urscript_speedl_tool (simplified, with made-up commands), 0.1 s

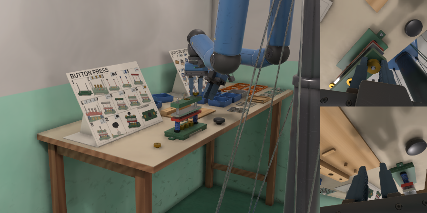R 226 403 1781, -40 86 -31, 62 0 -78, 25. L 149 342 1597, 0 100 0, 100 0 -4, 25. Base. Camera 502, 0 25 97, 100 0 0

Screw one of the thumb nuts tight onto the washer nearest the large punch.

right: speedl(in_tool([0.000, 0.000, 0.000, 0.00, 0.00, 0.00]), a=5)
right: rq_move(188)
left: speedl(in_tool([-0.001, -0.009, 0.000, 0.00, 0.00, 0.71]), a=5)
left: rq_move(210)
set_base([0.000, 0.000, 0.00])
